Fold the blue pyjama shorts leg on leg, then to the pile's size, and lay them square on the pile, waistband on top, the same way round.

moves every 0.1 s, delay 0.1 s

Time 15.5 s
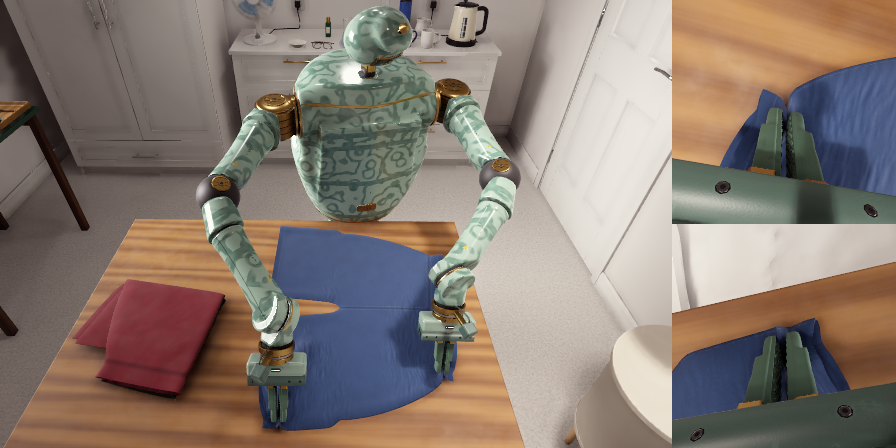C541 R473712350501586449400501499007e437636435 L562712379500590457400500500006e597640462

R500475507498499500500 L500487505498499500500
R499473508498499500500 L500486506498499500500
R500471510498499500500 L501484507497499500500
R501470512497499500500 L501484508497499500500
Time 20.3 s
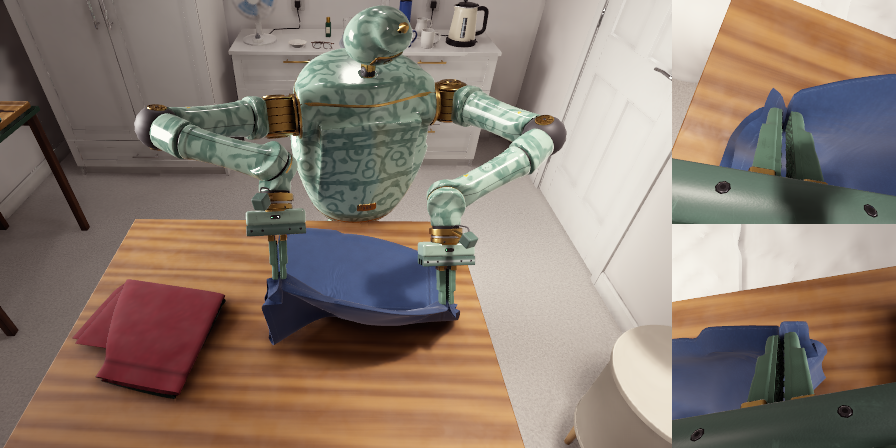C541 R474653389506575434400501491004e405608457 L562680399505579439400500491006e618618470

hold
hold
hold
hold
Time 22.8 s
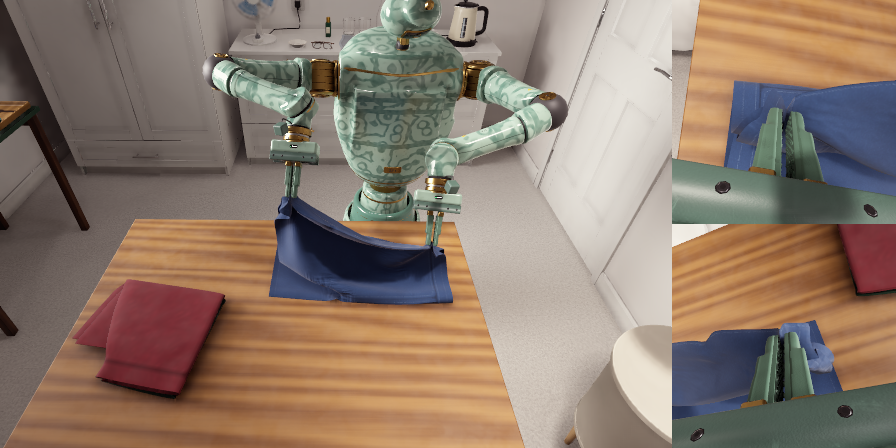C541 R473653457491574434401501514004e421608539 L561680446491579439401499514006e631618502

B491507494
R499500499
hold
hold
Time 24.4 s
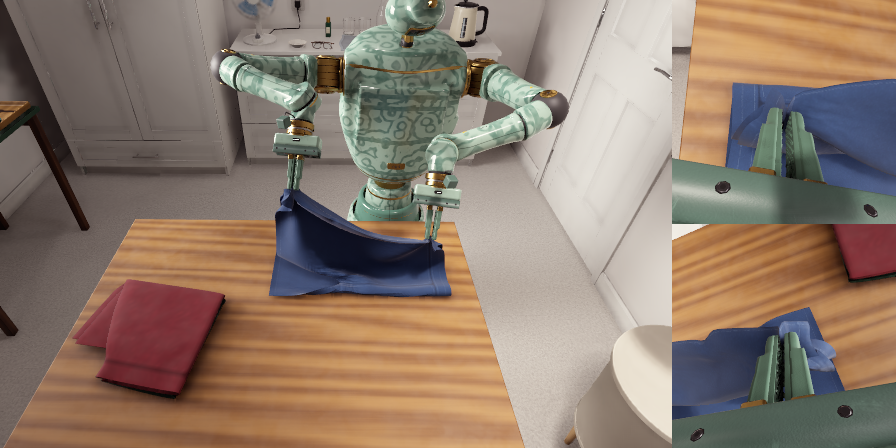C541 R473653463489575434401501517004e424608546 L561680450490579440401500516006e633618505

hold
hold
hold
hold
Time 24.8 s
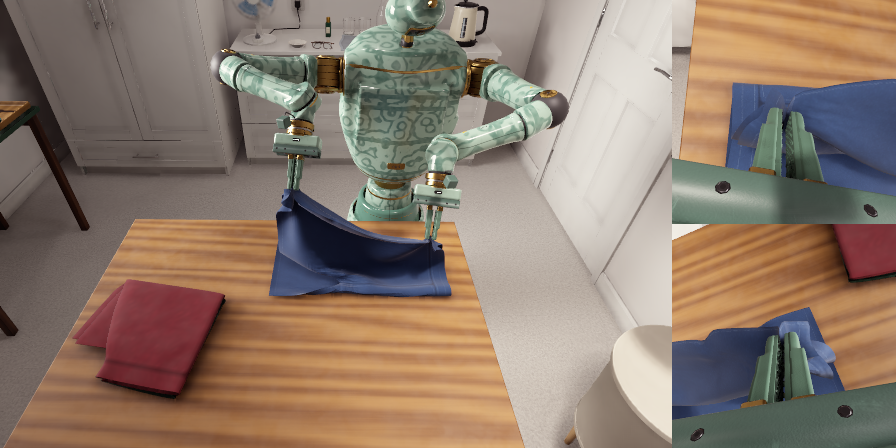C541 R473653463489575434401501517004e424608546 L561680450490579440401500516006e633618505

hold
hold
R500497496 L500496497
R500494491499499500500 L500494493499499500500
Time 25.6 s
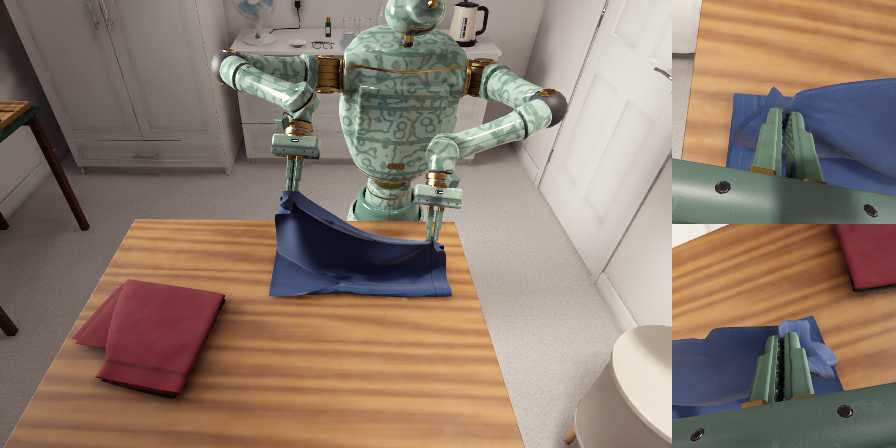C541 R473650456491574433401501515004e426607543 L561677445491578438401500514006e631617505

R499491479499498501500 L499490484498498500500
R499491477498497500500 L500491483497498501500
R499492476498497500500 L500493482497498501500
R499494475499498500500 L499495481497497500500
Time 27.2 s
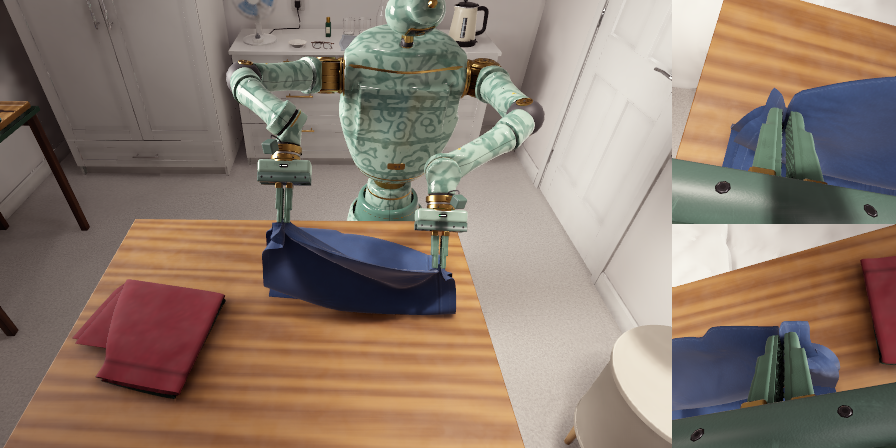C541 R472647424498571429400500503004e439608527 L561674419498571430400500503006e618622502

hold
L500499500
hold
hold
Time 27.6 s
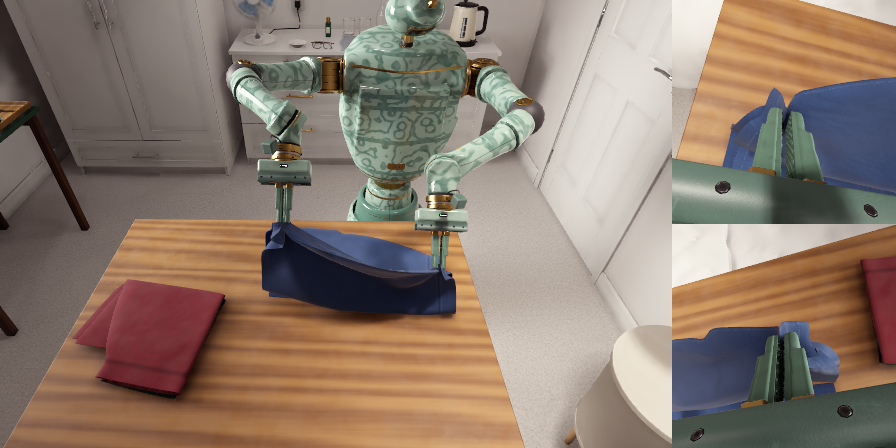C541 R472647424498571429400500503004e438609527 L561674419498571430400500503006e618622502

hold
hold
hold
hold
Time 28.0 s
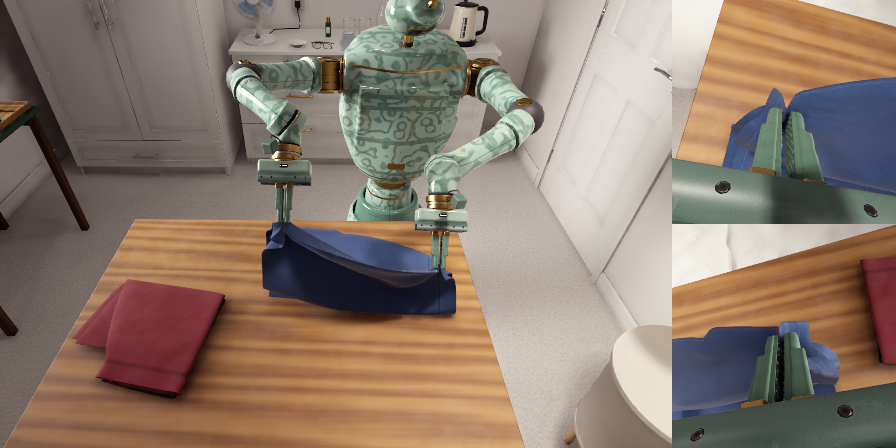C541 R472647424498571429400500503004e438609527 L561674419498571430400500503006e618622502

hold
hold
hold
hold
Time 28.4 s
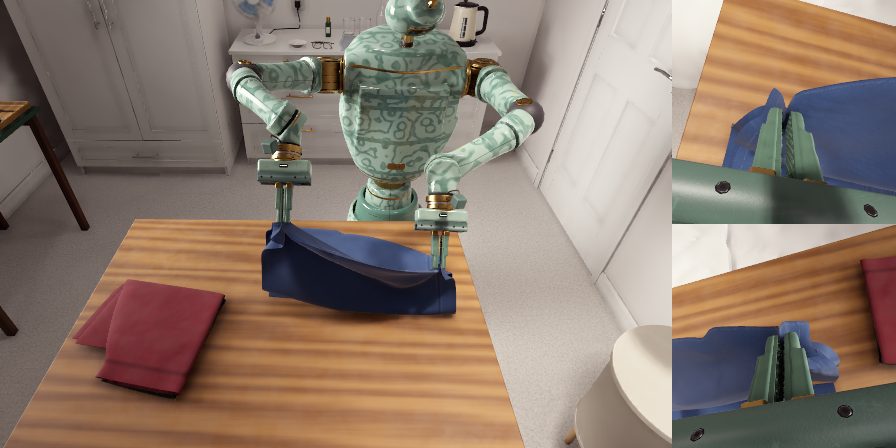C541 R472647424498571429400500503004e438609527 L561674419498571430400500503006e618622502

hold
hold
hold
hold
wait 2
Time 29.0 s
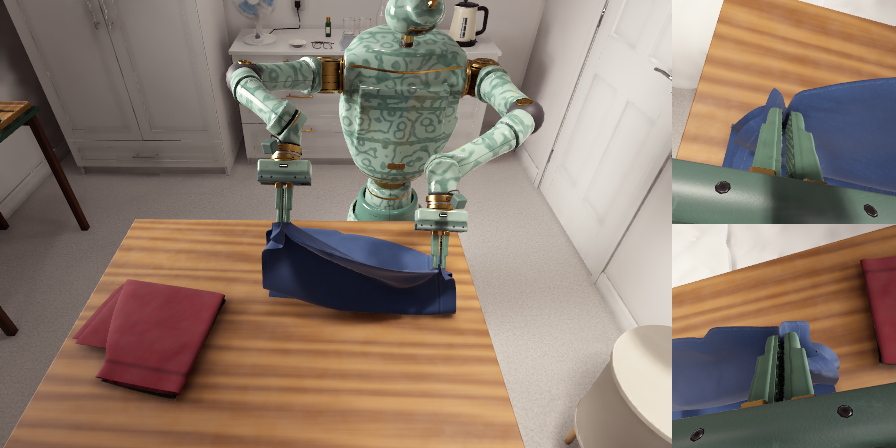C541 R472647424498571429400500503004e438609527 L561674419498571430400500503006e618622502

hold
hold
hold
R500501505500499500500 L501500504
R500503510 L501500507499500500500
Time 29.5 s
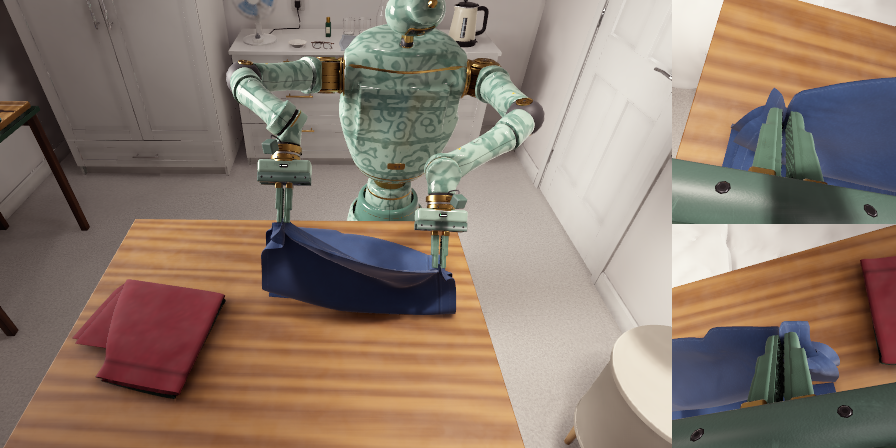C541 R472647424498571429400500503004e438609528 L561674419498571430400500503006e619622502

R500504514500499500500 L501500508
R501504516500498500500 L500501509
R501506517500498500500 L500502511
R501507518500498500500 L501502511
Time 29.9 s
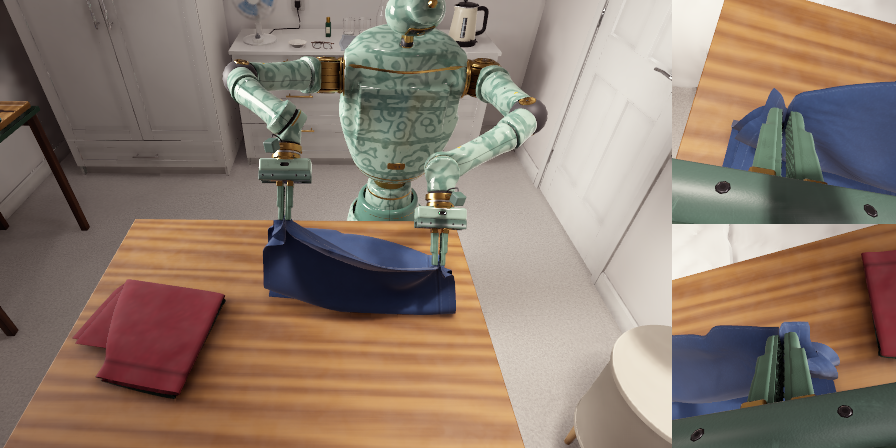C541 R472649430500571429400500501004e434610532 L561675423498570429400500503006e621621502

R500507519500498500500 L501502512499500500500
R501508520500497500500 L501503513
R501510521500497500500 L501503514
R501512521500497500500 L501504514
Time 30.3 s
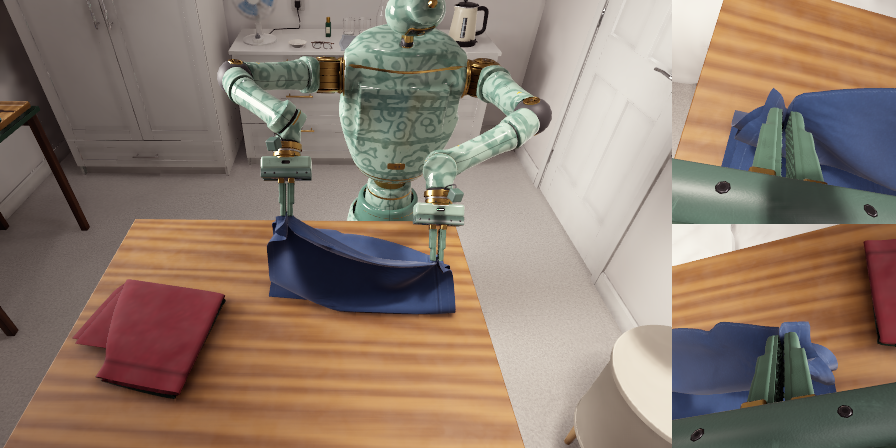C541 R472653438502570429400500497004e428612537 L561677428498570428400500503006e624621502

R501513522500497500500 L501505514499500500500
R501515522500497500500 L501506514
R501517522500497500500 L501507514
R501519522501497500500 L501508514499499500500e503500501
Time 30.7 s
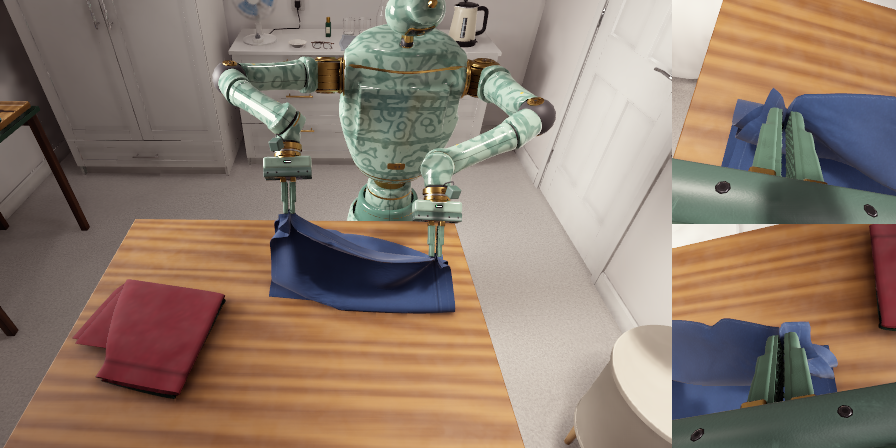C541 R472658446505570429400500493004e425614542 L562679433498569428400500504006e626622503

R501519522501497500500 L501509513
R501520521500497500500 L501510513
R501521521500497500500 L501511514
R501521521500496500500 L501511513499500500500
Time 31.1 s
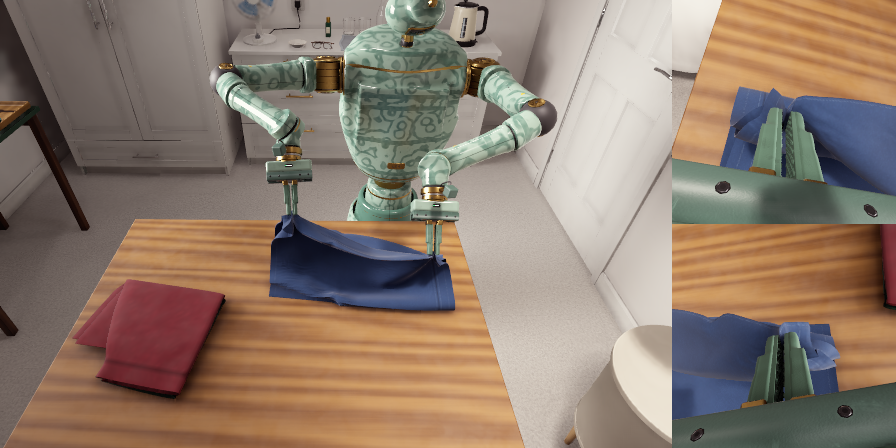C541 R473668456508570430401500488004e420620550 L562684439498568427400500503006e627624503

R501522521500496500500 L502512513
R501522521500497500500 L502512513499500500500
R501521521500497500500 L501511512
R501520519500497500500 L501511511499500500500
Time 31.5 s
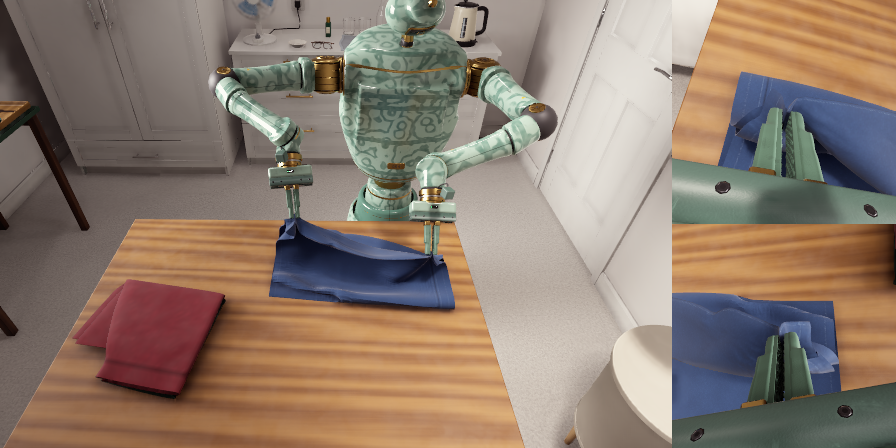C541 R473678465512570430401500483004e417624556 L562689445498567426400500503006e629627503

R501512512 L500507507
R501504505 L500502503
hold
hold
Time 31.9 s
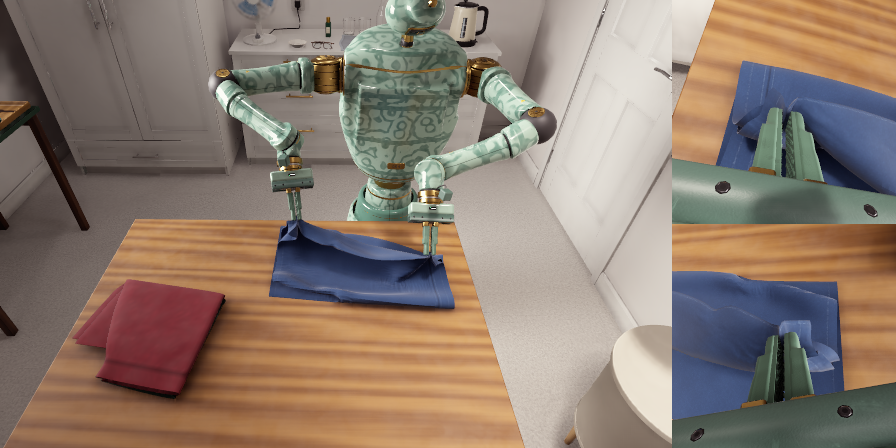C541 R473683470513570430402500481004e416626558 L562692447498567425400500503006e629628503

hold
hold
R500499500
hold
R500499500
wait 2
R500494496 L500497499
R499488492500501500500 L500494497
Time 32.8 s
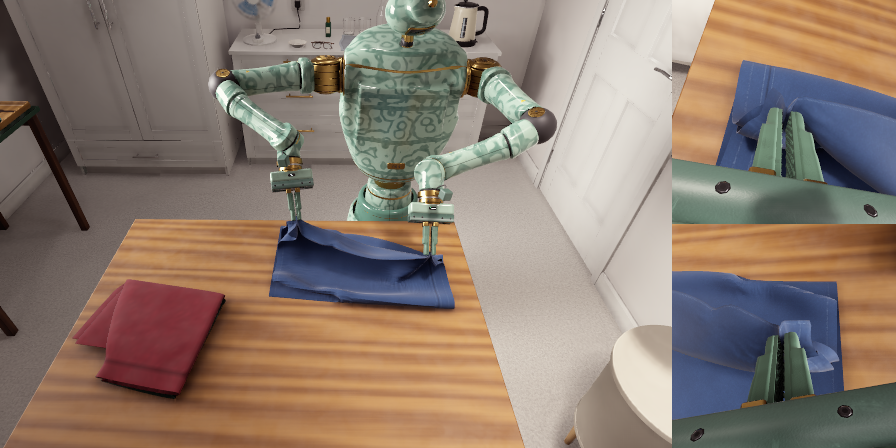C541 R473682469513570430402500481004e416625557 L562691447498567425400500503006e629628503

R500484488e502491493 L500492495
R500482486499502500500e504489490 L500491494e500492500
R499479483499503500500 L500491492e499492500
R499478482499503500500 L499490491e498493500
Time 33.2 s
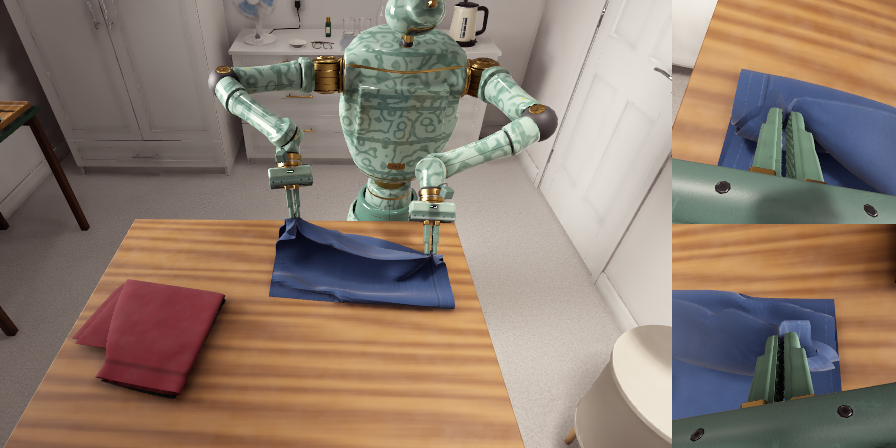C541 R473674462511570429401500484004e418621553 L562688444498567425400500503006e628626503

R499477479499502500500 L499489491
R500476476499502500500 L500489490
R499479475499503500500 L500490489
R499481474498504500500 L499490489
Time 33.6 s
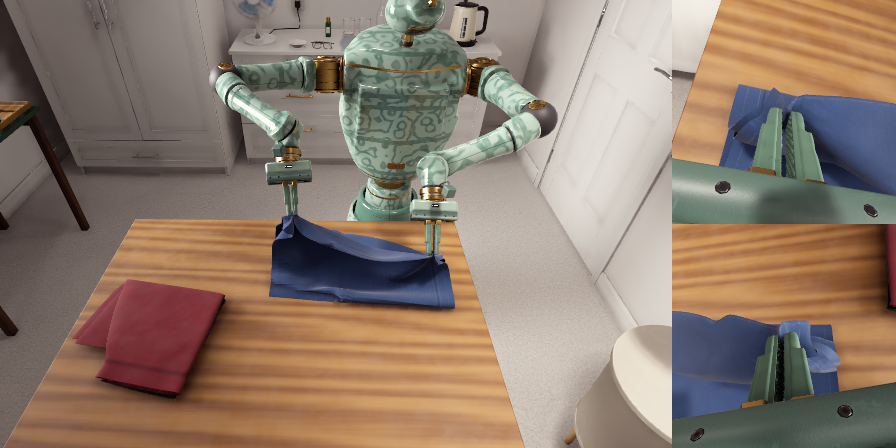C541 R472665452509569428401500488004e421617547 L562684439498567426400500503006e627624503

R499484472498503500500 L499490489
R498487471499503500500 L499491488
R498490471499503500500 L499492488
R498491472499503500500 L499493489
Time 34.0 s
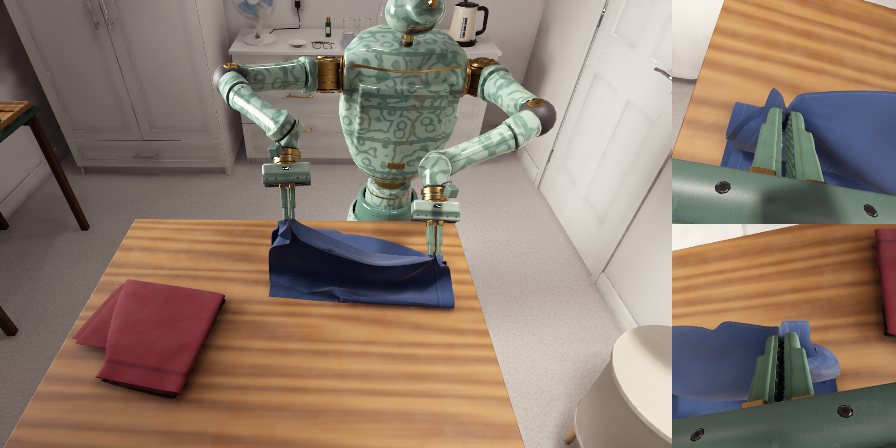C541 R472659439505568427400500493004e427615539 L562680434498567426400500503006e626623503

R498493475499502500500 L499494490
R499494477498502500500 L500495491
R499496480 L500495492
R499497485499502500500 L499496494
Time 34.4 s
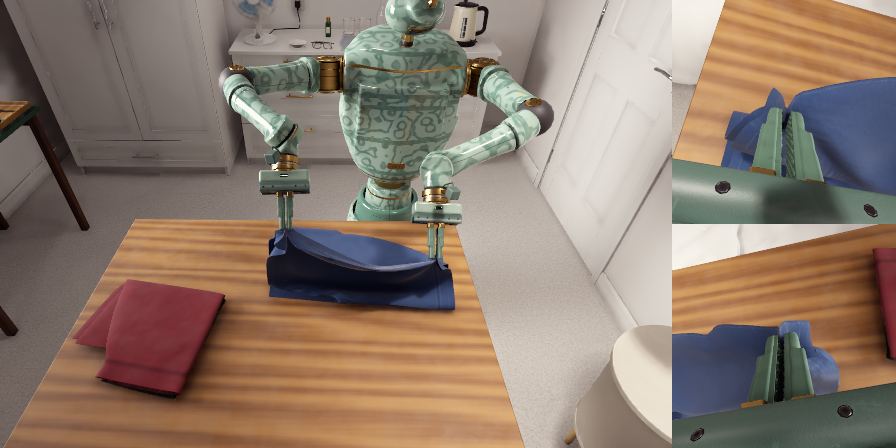C541 R472657429504567426400500495004e432614532 L561678430498567426400500503006e624622503

R499497492 L499497497
hold
hold
hold
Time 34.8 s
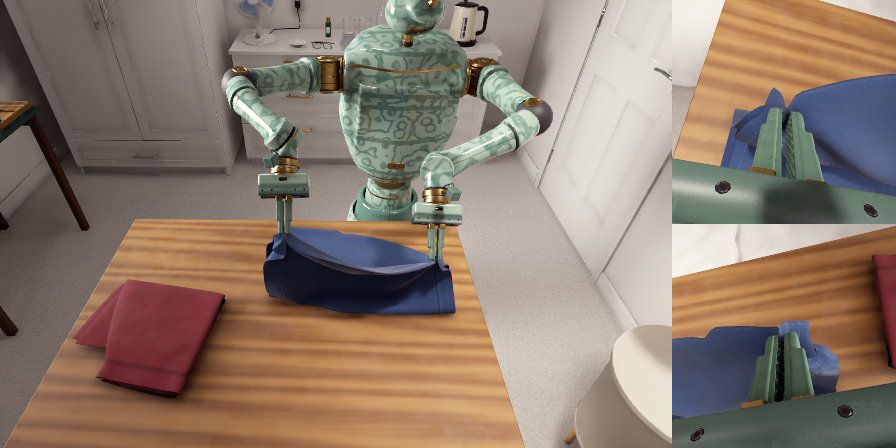C541 R471657426503567426400500497004e434614530 L561677429498567426400500503006e624622502

hold
hold
hold
hold
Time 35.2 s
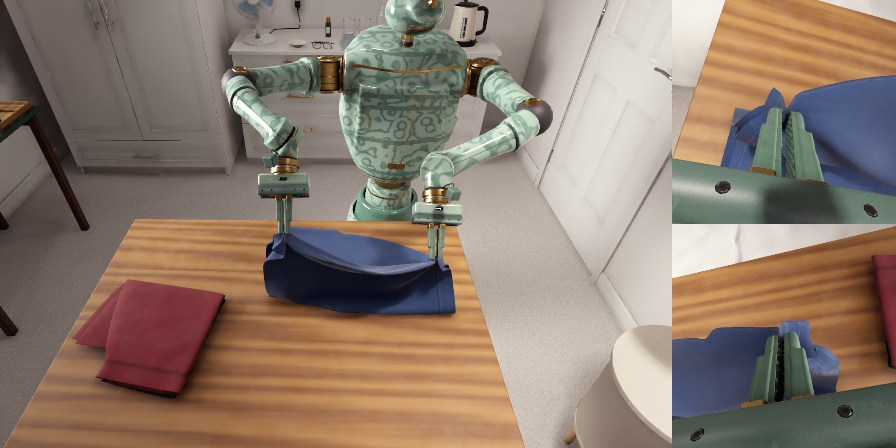C541 R471657426503567425400500497004e434614530 L561677429498567426400500503006e624622503

hold
hold
hold
hold
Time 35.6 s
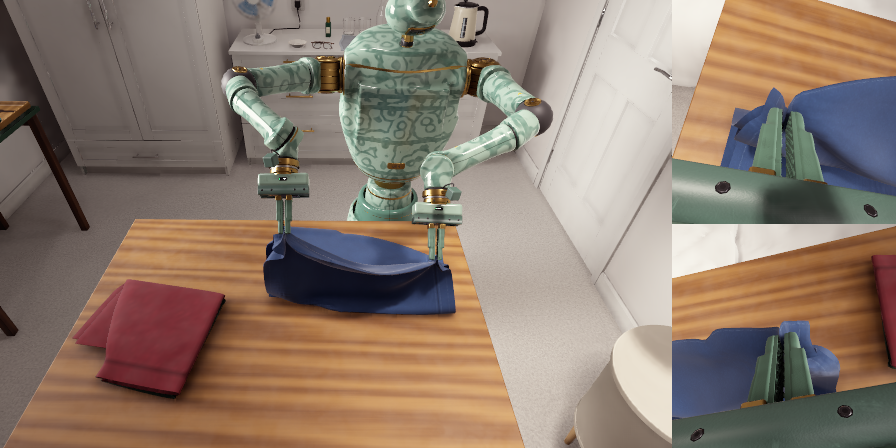C541 R471657426503567425400500497004e434614530 L561677429498567426400500503006e624622503

hold
hold
hold
hold
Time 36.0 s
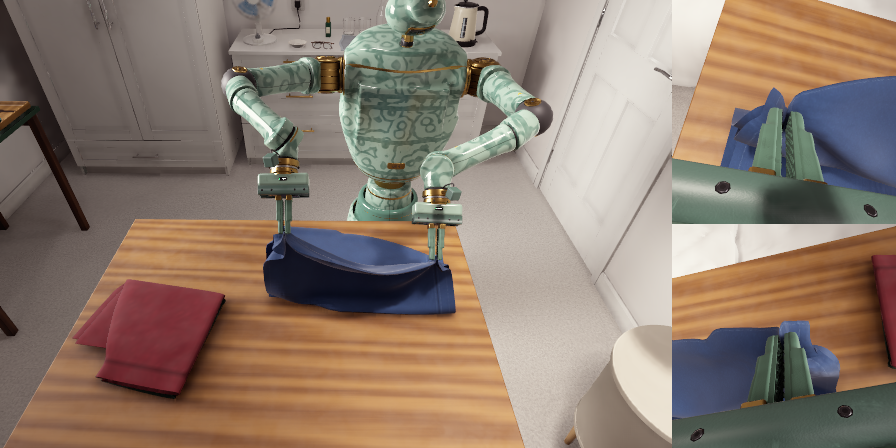C541 R471657426503567425400500497004e434614530 L561677429498567426400500503006e624622503

hold
hold
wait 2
R500503504 L501501502
R500506507501499500500 L501502504
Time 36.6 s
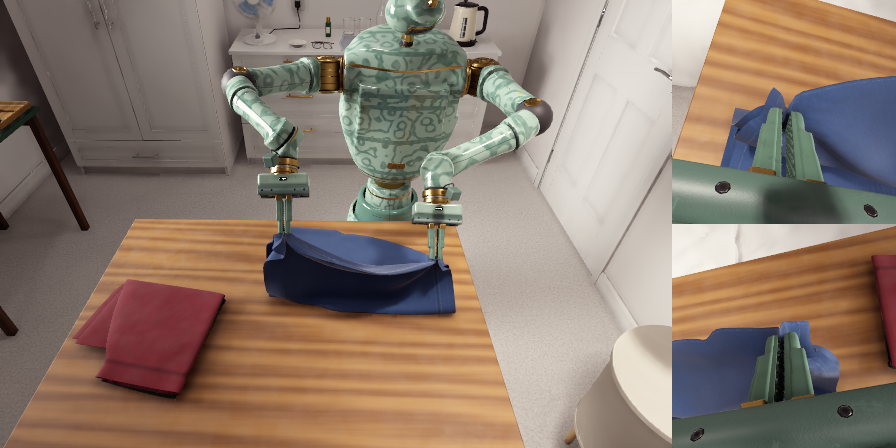C541 R471657427503567425400500497004e433614531 L561677429498567426400500503006e624622503

R501508509 L501503506
R501509509501499500500 L500503506
R501511511501499501500 L501504507
R501511512501499501500 L501504508e502499500
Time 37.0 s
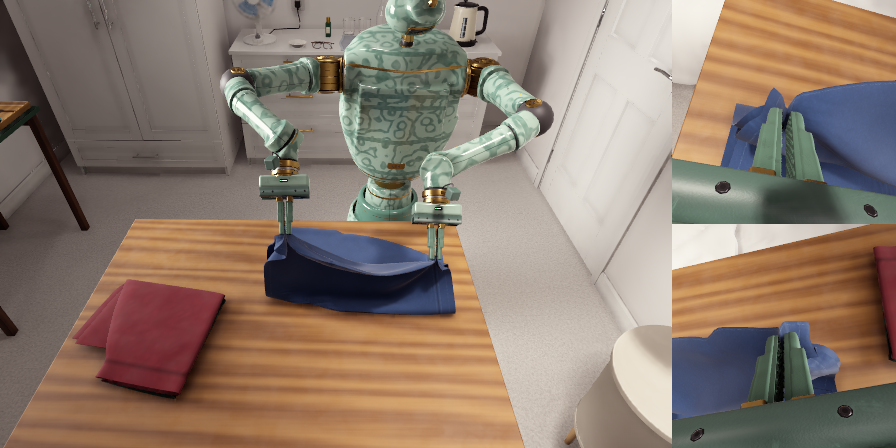C541 R471661430504568427400500495004e431616533 L561679431498567426400500503006e625623503

R501512514502499500500 L501505508e502499500
R500513515502499500500 L501505508e502501500
R500514516502498500500 L501505509e504502501
R501514517 L501506510e503502501
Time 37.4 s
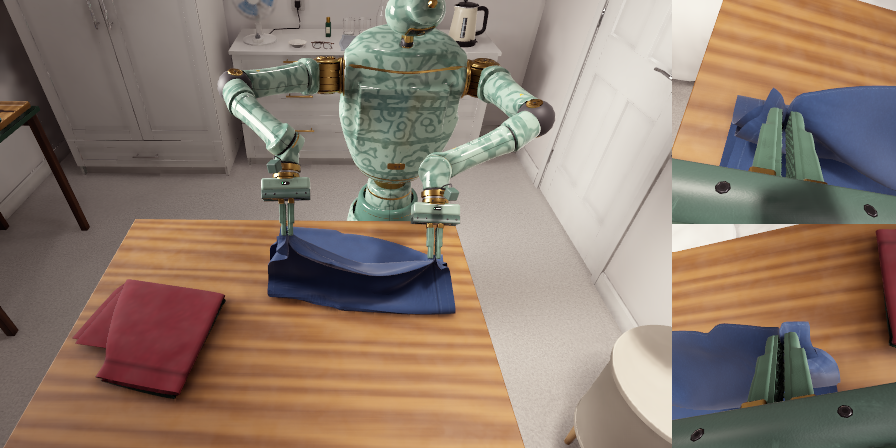C541 R472666435504569428400500494004e429617535 L562681434498567425400500503006e626623503

R501513518501498500500 L501507509499500500500
R501514519502498500500 L501507510
R501515520502498500500 L501507510
R501515520502499500500 L501507510
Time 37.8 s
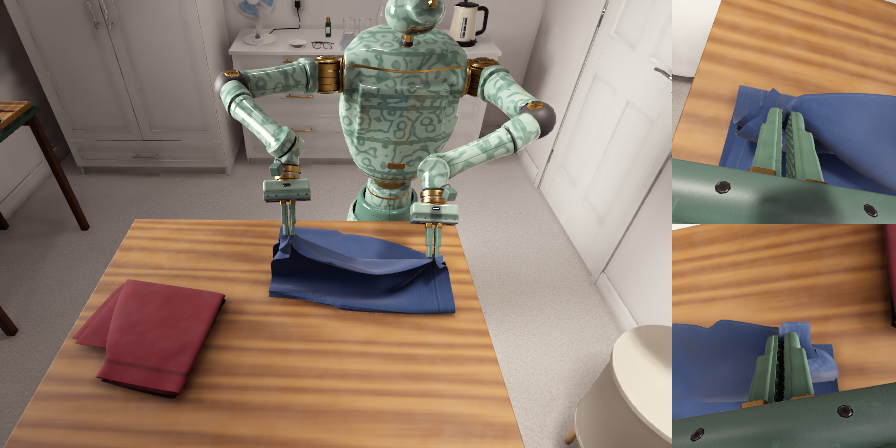C541 R472673444506571430400500491004e425620540 L562685438498566425400500503006e627625503

R501515521502498500500 L501508511
R500515521502498501500 L501508511
R500515521502498501500 L501507511
R501515522502498500500 L501508511
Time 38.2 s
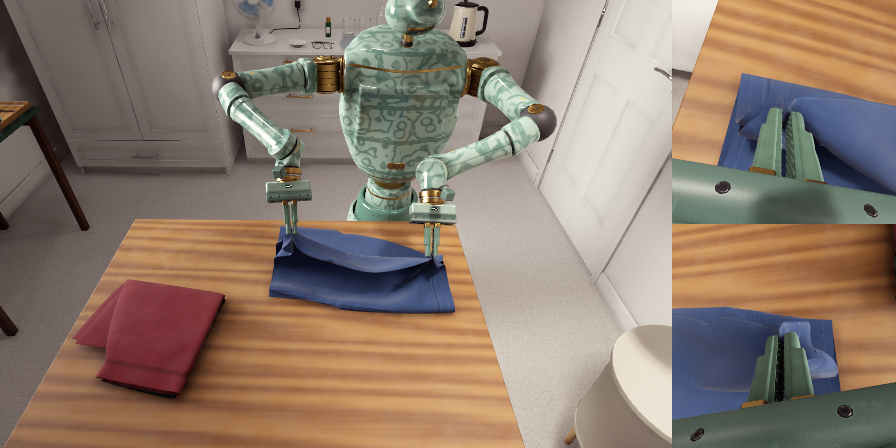C541 R472680453508573432401499488004e422623545 L562688443498566425400500503006e628627503

R501515522502498500500 L501508511499500500500
R501515522502498500500 L501508511
R501515522503498500500 L501508510
R502514522 L501508510e500502500
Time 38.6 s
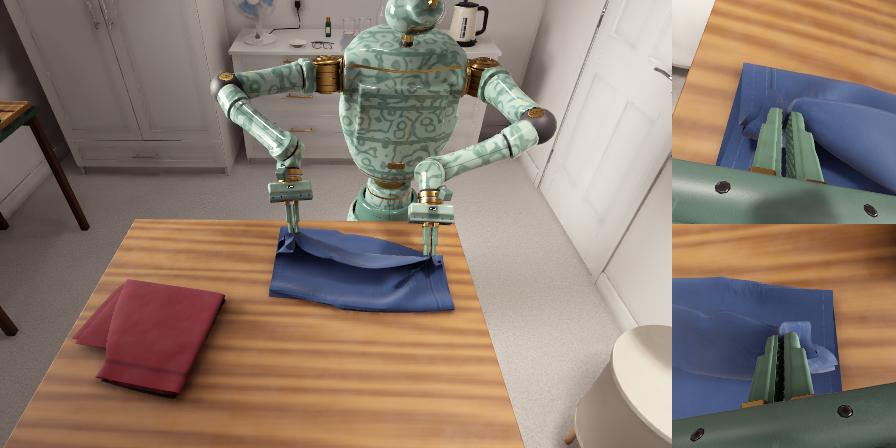C541 R472687462510575435401499485004e419625550 L562692447497565424400500503006e629630503

R501514522502498500500 L501508511e500502500
R501513522502498500500 L501508511e500504500
R501512522502498501500 L501508510
R501512521502498501500 L501507509499499500500
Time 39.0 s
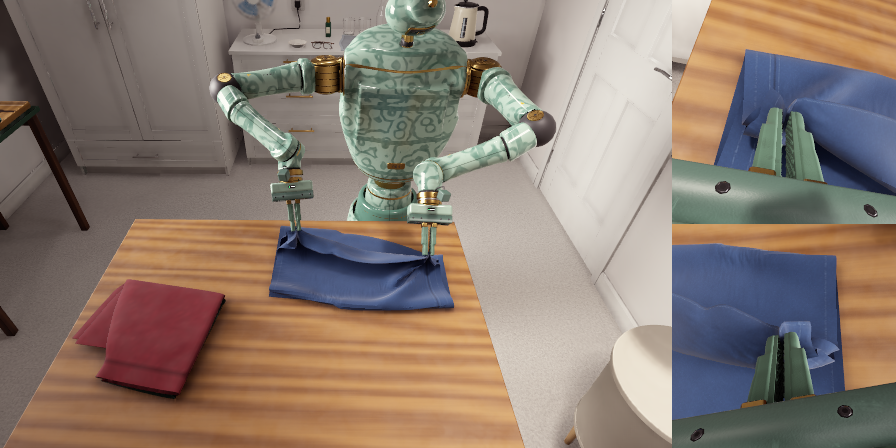C541 R472693471511577437402500482004e417627555 L563696452497565424400500504006e629631503

R501511520502498500500e497500509 L501507509
R501511520502499500500 L501507509
R501509518502499500500 L501506509
R501509517 L501505508
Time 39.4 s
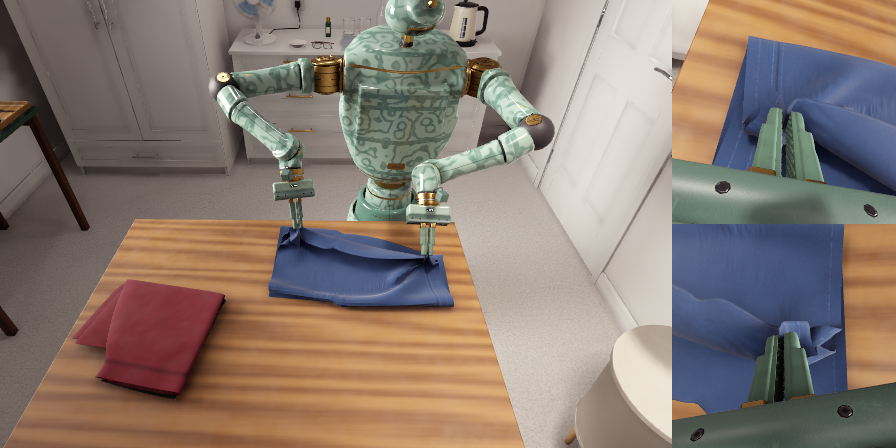C541 R473698480512579440402500480004e416628559 L563699455498565424400500503006e629634504

R500505511501499500500 L500503505
hold
L500500500
hold
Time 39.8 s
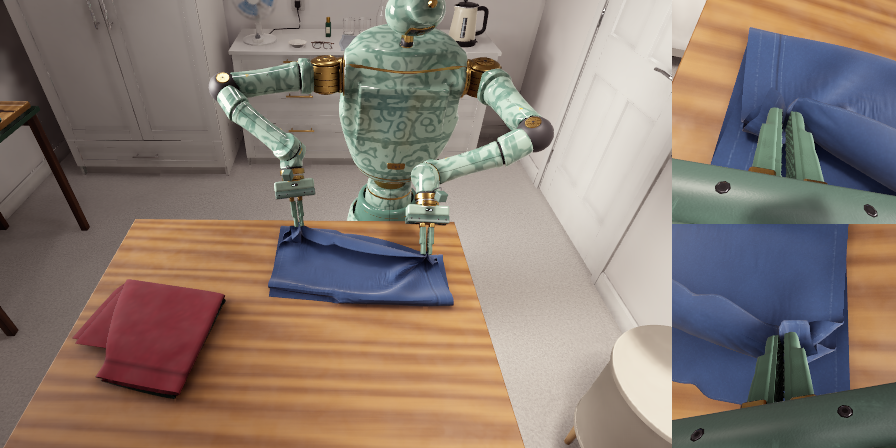C541 R473700483513580441402500479004e415629561 L563701457498565424400500503006e629635504

hold
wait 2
R500501503 L501500501
R500502505 L501500501499500500500
R500502508 L501501501
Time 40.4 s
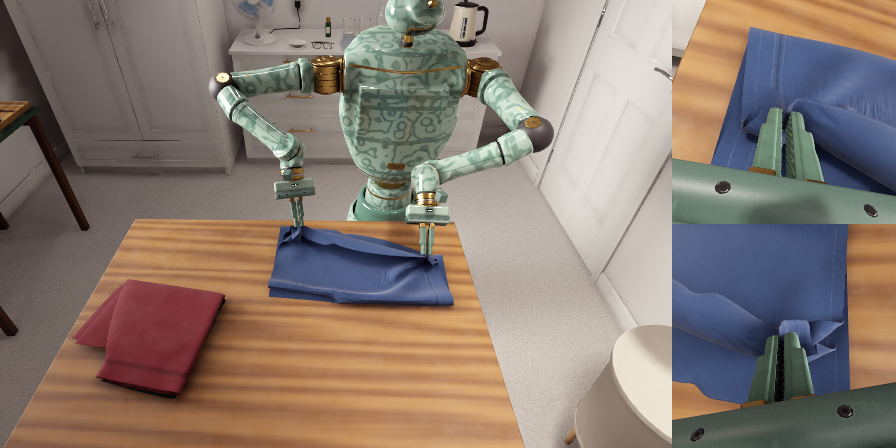C541 R473700484513580441402500479004e415629561 L563701457498564423400500503006e629635504

R500502509501499500500 L501501502499500500500
R500503510 L501501502
R500503511 L501501502499500500500
R500503511500499500500 L501501502
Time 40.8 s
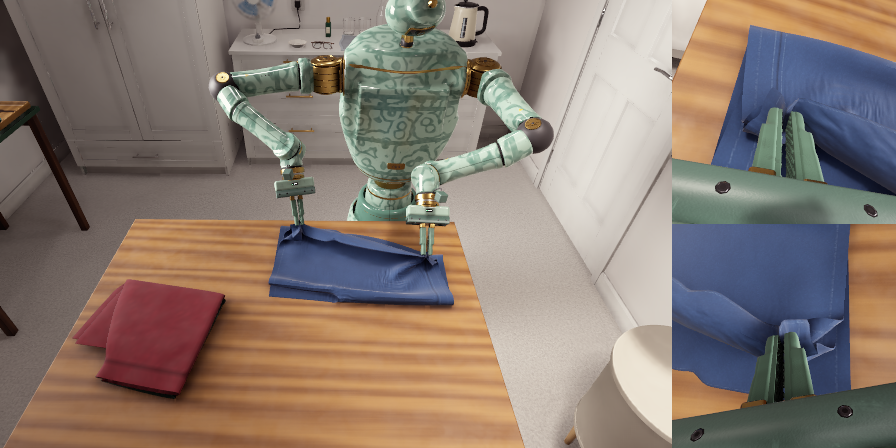C541 R473702488513580442402500478004e415629563 L563702457498564423400500503006e629636504

R500503511501499500500 L501501502499500500500
R500503510501499501500 L501502502498500500500
R500503509501499501500
R500503508 L501501501
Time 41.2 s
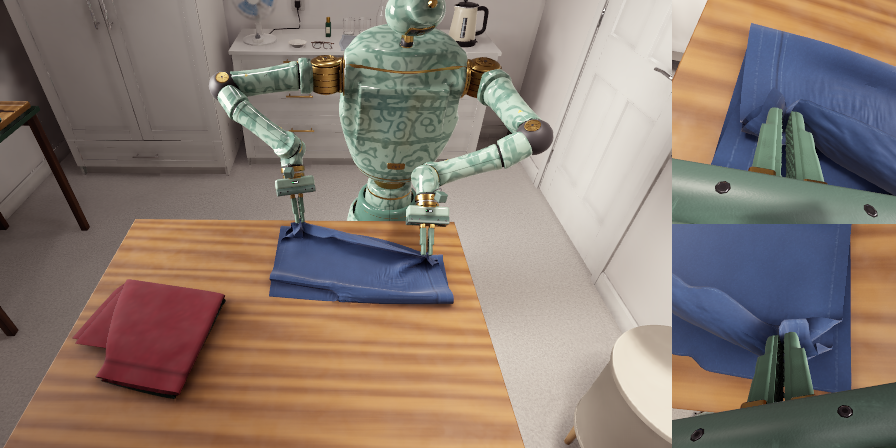C541 R473703492514581442403500476004e414630567 L563703458497562422400500503006e629637504

R500502507
hold
R499500502
hold
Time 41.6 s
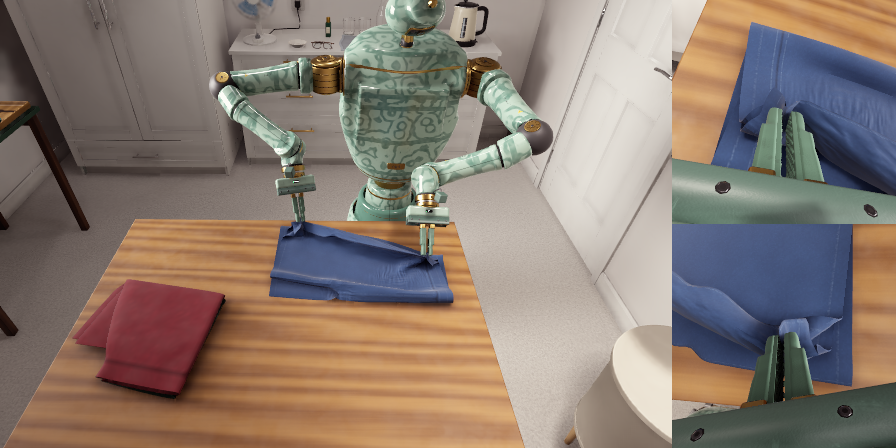C541 R473704494514581443403500476004e414630568 L563703458497562422400500504006e629637504

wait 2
R500499498500500500500
R500499496 L500500499
R500500494499501500500 L500500497
R500500492 L500500497
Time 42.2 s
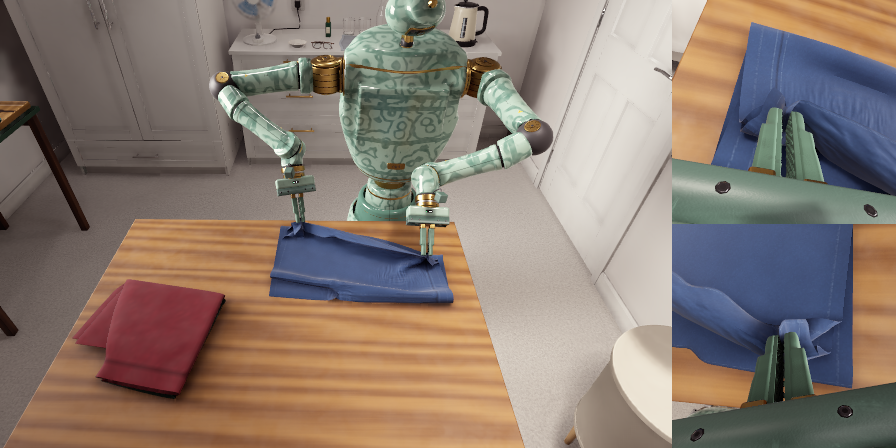C541 R473704493514581443403500476004e414630566 L563703458497562422400500503006e629637504

R500499491499502500500 L500500497
R500499490499502500500 L500500497
R500500490498502500500 L500500496
R501500490 L500500496
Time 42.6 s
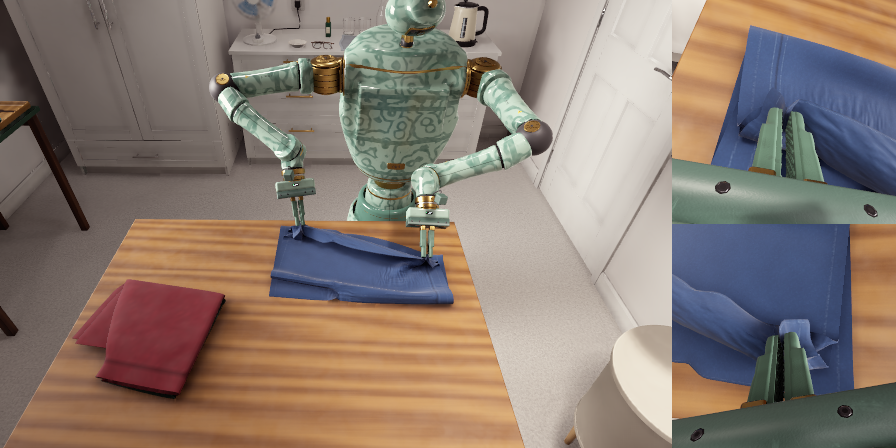C541 R473704489513580441402500479004e415631563 L563703456497562422400500503006e629637504

R500499489498502500500 L500500497e497497499
R501499489e502506494 L500500496
R501500490499502500500e502513497 L500500496
R500500490499502500500e501514499 L500500496
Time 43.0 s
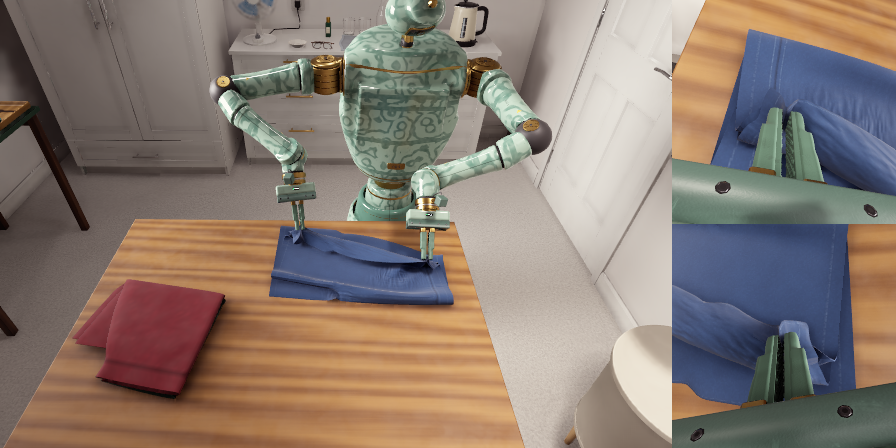C541 R473704484512578439402500481004e415632560 L563703455497562422400500503006e628637504

R500499491498501500500e501514501 L499500497
R500499492498501500500e502515502 L499499497
R501499493e502515502 L500499498
R500499495499501500500e502514502 L501500499
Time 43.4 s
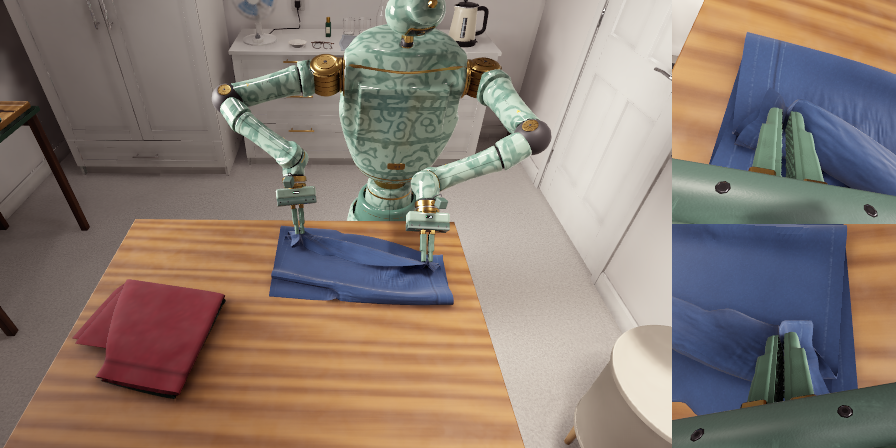C541 R473704480510577437401500483004e416638560 L563703453498562422400500503006e628636504

R500500497
hold
hold
L500499500
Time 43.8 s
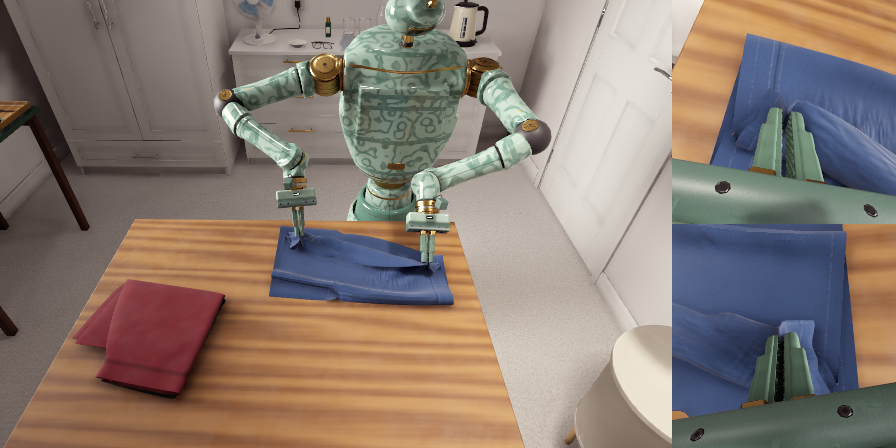C541 R473705479510577437401499484004e417642561 L563704453497562421400500503006e628637504

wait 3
L500500501
hold
L500500500
hold
hold
R500494497 L500497499
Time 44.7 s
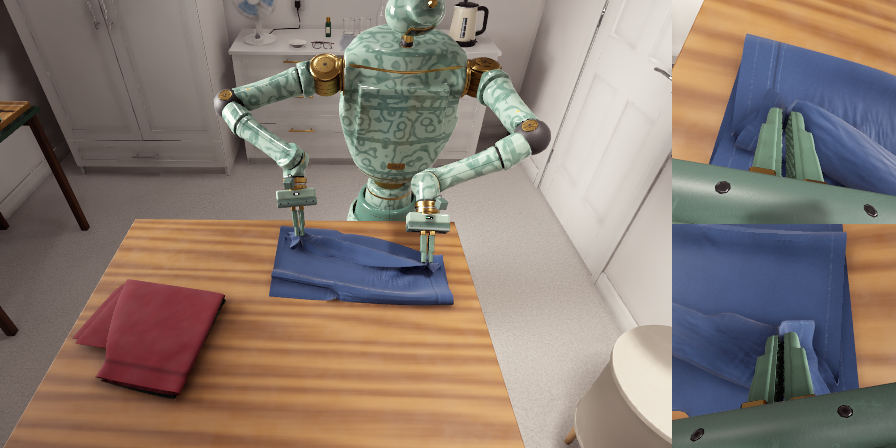C541 R473705479510577437401499484004e417642561 L563704452498562421400500503006e628637504

R500488493499501499500 L500493497
R500483490498501499500 L500491495
R499481488 L500490495
R499478486498500500500 L499488494
